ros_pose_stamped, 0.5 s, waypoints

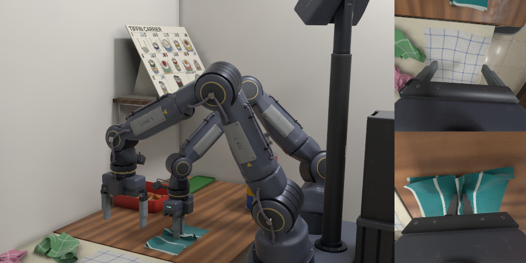R 435 51 13, 0 0 -100, -2 -100 0, 11. L 449 311 147, 0 0 -100, -100 1 0, 108. Base. Camera -327 1354 625, 46 -87 -18, -88 -47 1
right_pose: {position: {x: 0.4349, y: 0.0512, z: 0.0135}, orientation: {x: -1.000, y: 0.008, z: -0.002, w: 0.001}}
right_gripper: {position: 0.0109}
left_pose: {position: {x: 0.4495, y: 0.3105, z: 0.1466}, orientation: {x: 0.702, y: -0.712, z: -0.001, w: 0.001}}
left_gripper: {position: 0.1082}
base: {forward: 0.0000, left: 0.0000, turn_left: 0.000}

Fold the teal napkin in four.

right_pose: {position: {x: 0.4349, y: 0.0512, z: 0.0175}, orientation: {x: -1.000, y: 0.007, z: 0.002, w: 0.005}}
right_gripper: {position: 0.0049}
left_pose: {position: {x: 0.4495, y: 0.3105, z: 0.1464}, orientation: {x: 0.702, y: -0.712, z: -0.001, w: 0.001}}
